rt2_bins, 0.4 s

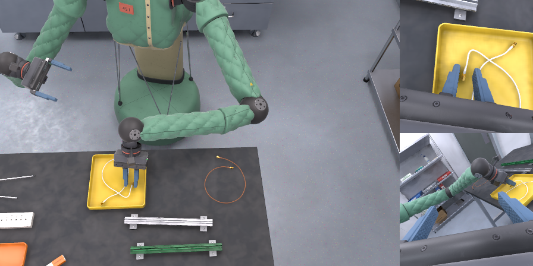R 617 -158 228, 20 98 -7, 92 -21 -33, 110. L 862 132 26, 56 3 -83, 5 -100 0, 24. Camera 1416 432 1305, -53 -6 -84, -15 99 3

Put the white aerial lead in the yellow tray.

0 128 128 128 128 128 128 0 122 128 165 128 128 128 199
